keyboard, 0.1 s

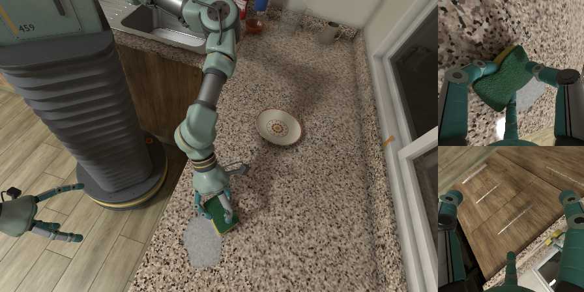R -341 643 165, 63 75 21, 72 -66 19, 142, tips 0 -82 147, 71 41 147, -71 41 146. L 73 581 172, 35 79 -51, 43 -62 -65, 49, tips 0 33 147, 28 -16 146, -28 -16 146. Camera 845, 10 83 55, 99 -11 0

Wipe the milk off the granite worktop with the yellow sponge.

L> a12 s8 x15
